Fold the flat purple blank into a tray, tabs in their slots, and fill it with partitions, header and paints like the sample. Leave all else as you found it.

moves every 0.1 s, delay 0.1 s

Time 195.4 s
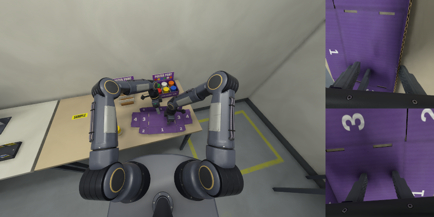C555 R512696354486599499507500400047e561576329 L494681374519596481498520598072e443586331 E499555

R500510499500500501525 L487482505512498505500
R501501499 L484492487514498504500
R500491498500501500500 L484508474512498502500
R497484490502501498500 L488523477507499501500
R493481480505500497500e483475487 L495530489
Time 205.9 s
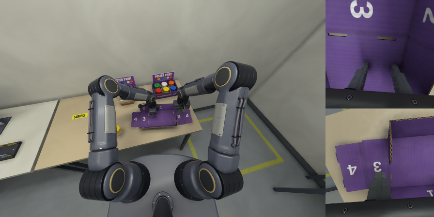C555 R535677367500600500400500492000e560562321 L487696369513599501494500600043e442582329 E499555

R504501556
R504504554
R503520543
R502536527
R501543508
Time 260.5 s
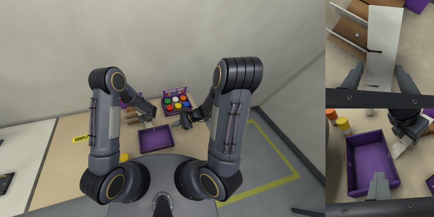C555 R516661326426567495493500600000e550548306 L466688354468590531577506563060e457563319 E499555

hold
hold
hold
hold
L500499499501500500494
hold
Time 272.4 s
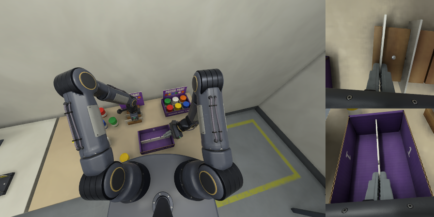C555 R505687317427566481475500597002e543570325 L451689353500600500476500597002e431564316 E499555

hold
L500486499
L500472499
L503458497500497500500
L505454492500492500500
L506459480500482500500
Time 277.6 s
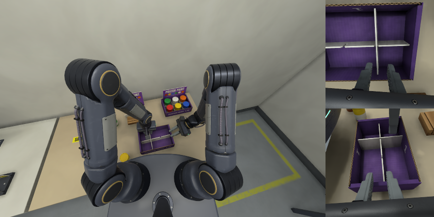C555 R521675318427566482475500597024e553559318 L476676324500600501400500498028e457545300 E499555

R554500501 L474496538500535501500
R541501500 L474496538500536500500
R521500499 L474496538500536500500
L474496538500536500500
L475497538500536500500
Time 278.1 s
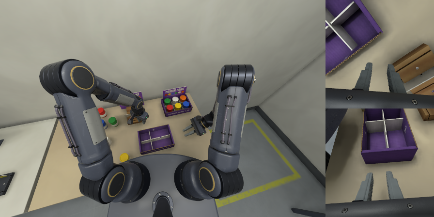C555 R539675318427566482476500597024e561561319 L463674344500600500418500558028e437551306 E499555

L475496537501536500500
L476497536501535500500
L476496535501534501500
L480497530500529501500
L486498522500521500500
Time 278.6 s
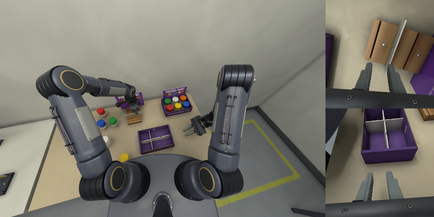C555 R539675318427566482475500597024e561561319 L450673362500600500465500594028e425560311 E499555

L492499512500512500500
L497499503
hold
L501499499501500500500
hold
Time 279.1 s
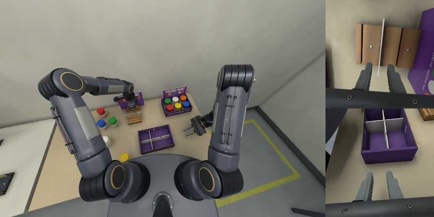C555 R538675318427566482475500597024e561561319 L448672365500600500475500597028e423562312 E499555

L500499499
L500500499
L500508499
L500518499
L500526499
L500528499
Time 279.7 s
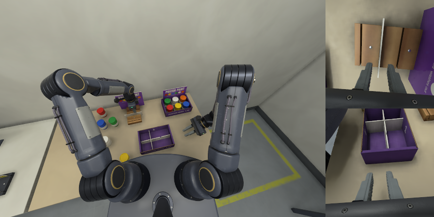C555 R538675318427566482475500597024e561561319 L449677365500600500475500597028e424565314 E499555

L500527499499500500500
L501522499
L500513499
L500506499
hold
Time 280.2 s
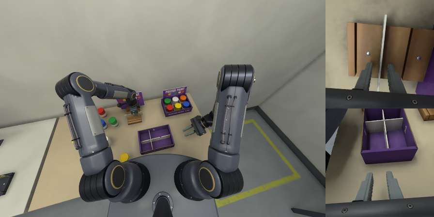C555 R538675318427566482475500597024e561561319 L449688365500600499475501597028e425571319 E499555

hold
hold
L500499499500500500472
hold
hold
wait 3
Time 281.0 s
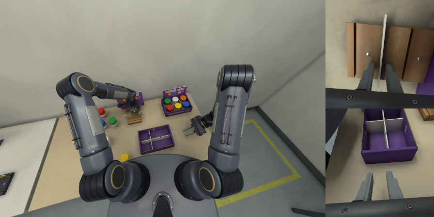C555 R538675318427566482475500597024e561561319 L449689365500600499475501597007e425571319 E499555

hold
hold
hold
hold
L500487499
L501475498
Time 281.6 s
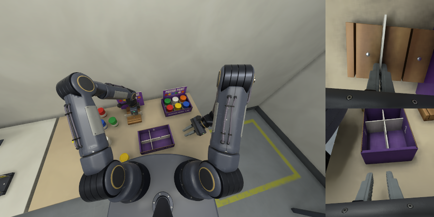C555 R538675318427566482475500597024e561561319 L449686365500600499475500597002e425570318 E499555

L505465495501497500500
L510464490500491500500
L520472482500482500500
L529482473500473500500
L534488468500469500500
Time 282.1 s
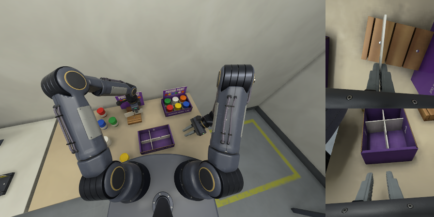C555 R538675318427566482475500597024e561561319 L456673359500600500454500589002e430558310 E499555

L536488467500467500500
L536490467500467500500
L536491467500467499500
L534495467499468499500
L535497467499467500500
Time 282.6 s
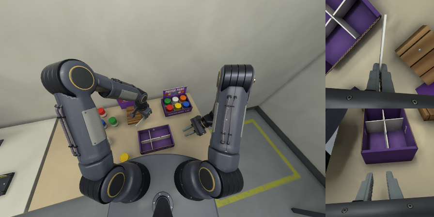C555 R538675318427566482475500597024e561561319 L474668342500600500412500548002e444548304 E499555

L534500468500468500500
L534502468500468500500
L534503468500468500500
L532503469500469500500
L526502475500475500500
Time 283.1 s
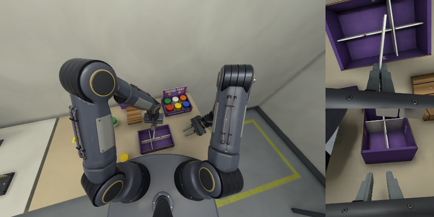C555 R538675318427566482475500597024e561561319 L492669326499600500400499493002e463544297 E499555

L518501482500482499500
L509501490500490499500
L503500495
hold
L500499499
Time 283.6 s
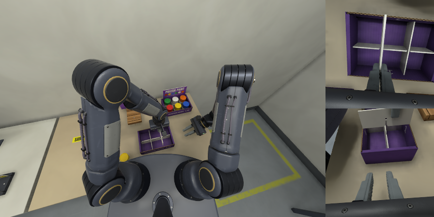C555 R538675319427566482475500597024e561561319 L497670321500600500403500476002e469543294 E499555

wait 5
L499499500
hold
hold
hold
L499509498
L499519498
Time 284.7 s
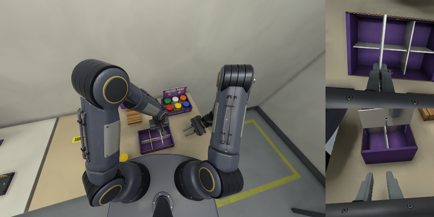C555 R538675319427566482475500597024e561561319 L497670321500600500403500476002e469544295 E499555

L498524498500500501500
L499521499
L500519499
L500518499
L499517498
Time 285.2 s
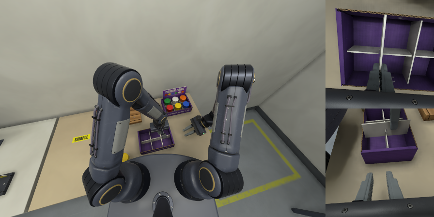C555 R538675319427566482475500597024e561561319 L497681321499600500403499476002e477551301 E499555

L499516498
L499515498
L500514498
L500509498
hold
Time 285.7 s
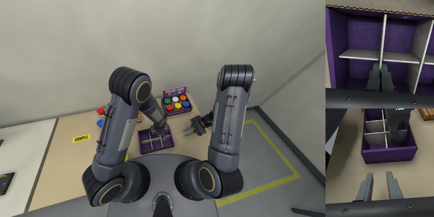C555 R538675318427566482475500597024e561561319 L497689320499600500403499476002e481556305 E499555

hold
hold
hold
L499501499500500500526
hold
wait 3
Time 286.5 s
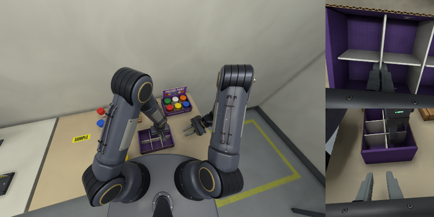C555 R538675319427566482475500597024e561561319 L497690321499600500403499476013e481556305 E499555

hold
hold
hold
L499492499
L499480499
L496468504500503500500
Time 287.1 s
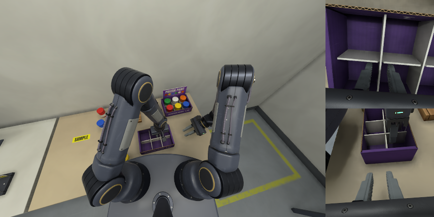C555 R538675318427566482475500597024e561561319 L497688320499600500403499476028e479553303 E499555

L488461513500509500500e460477491
L478463527500517500500e449483499
L469470539500525500500e446493506
L463476545500530500500e448501509
L462478547500531500500
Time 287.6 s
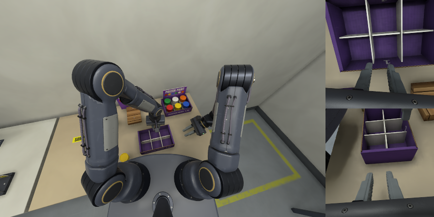C555 R538675319427566482475500597024e561561319 L487671333500600500400500504028e455547302 E499555

L462478548500532500500
L462478547500532500500
L462478547500531500500
L463478546500531500500
L463478547500532500500
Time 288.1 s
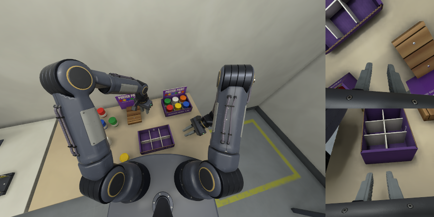C555 R538675318427566482475500597024e561561319 L468659358500600500418500557028e436552306 E499555

L463478546501531500500
L463478546501531500500
L463478546501531501500
L468481540500527501500
L475485532500522500500
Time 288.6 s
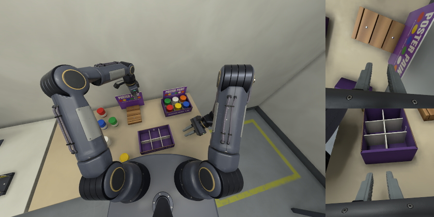C555 R538675318427566482475500597024e561561319 L449648382500600500460500592028e428562313 E499555

L485491519501514500500
L492495509
hold
L501499499500500500500
hold
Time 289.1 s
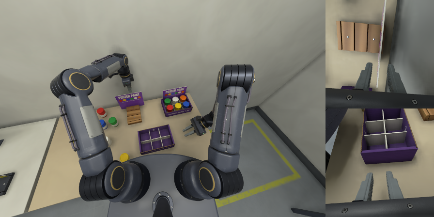C555 R538675318427566482475500597024e561561319 L443645390500600500475500597028e427565315 E499555

hold
L497507498
L493516497
L490524497
L490526497
L491525496
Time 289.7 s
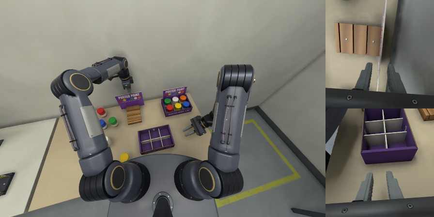C555 R538675318427566482475500597024e561561319 L440652389500600500475500597028e425568317 E499555

L492520496
L494513498
L498506499
hold
hold
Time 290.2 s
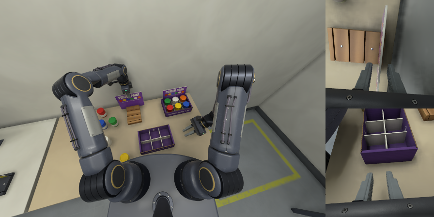C555 R538675318427566482475500597024e561561319 L437660388500600500475500597028e424570318 E499555

L500499498500501500472
hold
L500499499500500500500
hold
hold
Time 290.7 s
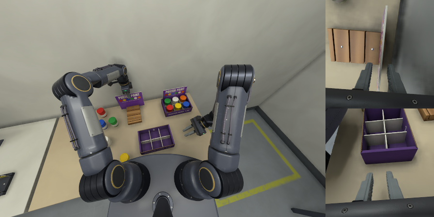C555 R538675318427566482475500597024e561561319 L437660388500600500476500597017e424570318 E499555

hold
hold
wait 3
L501499498
hold
hold
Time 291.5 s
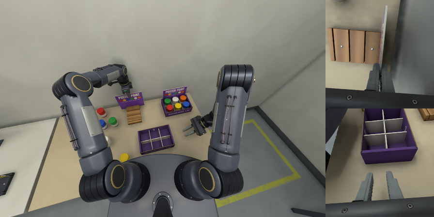C555 R538675318427566482475500597024e561561319 L438660388500600500476500597002e424570317 E499555

hold
L500486499
L501472498
L505461494
L511461486
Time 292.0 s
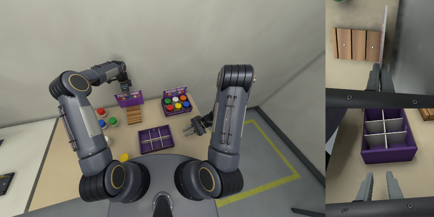C555 R538675318427566482475500597024e561561319 L438651387500600500476500597002e424565314 E499555

L523473471
L534486458
L541494450
L542495449
L541496448
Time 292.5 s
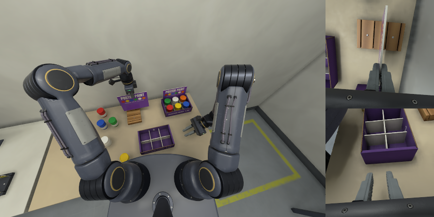C555 R538675318427566482475500597024e561561319 L455643367500600500476500597002e427551302 E499555

L541496449
L542496449
L542496449
L541496449
L539496451
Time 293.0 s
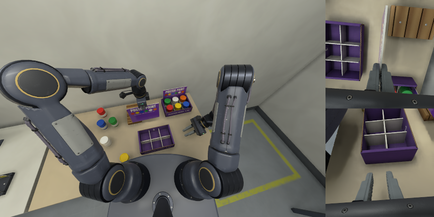C555 R538675318427566482475500597024e561561319 L476641341499600500476500597002e432542291 E499555

L532496461500501500500
L523497471
L512499484
L504499493
L501499498
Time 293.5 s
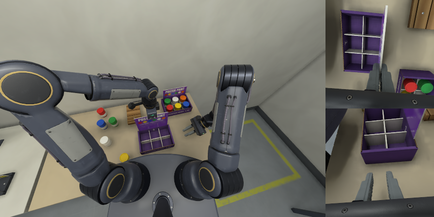C555 R538675319427566482475500597024e561561319 L487640329499600500476500597002e436539288 E499555

hold
hold
L499505500
L499511502500500499500
L499514502
L499512502
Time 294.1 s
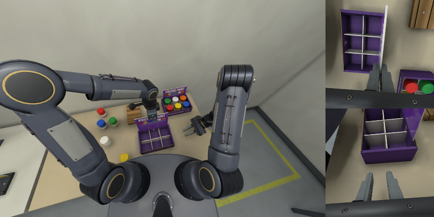C555 R538675319427566482475500597024e561561319 L487643330500600500477500597002e436540290 E499555

L498507503500500500500
L498504504
L498502503
L499502501
L499503500
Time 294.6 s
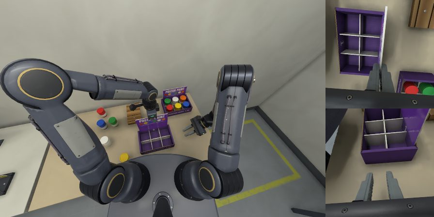C555 R538675318427566482475500597024e561561319 L486647331500600500477501597002e437541292 E499555

L500506499
L500513499
L500520498
L500523498
L500522499
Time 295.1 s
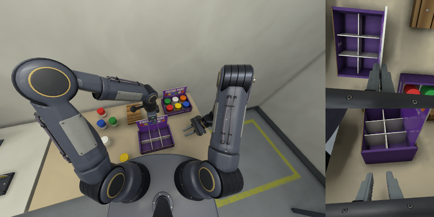C555 R538675319427566482475500597024e561561319 L486653331500600499477501597002e439544297 E499555

L500519498
L500515498
L500508499
hold
hold
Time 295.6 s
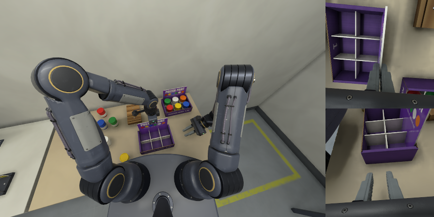C555 R538675319427566482475500597024e561561320 L486660331500600500477500597002e441545300 E499555

hold
L499496499
L500486498
L501477495
L502475492
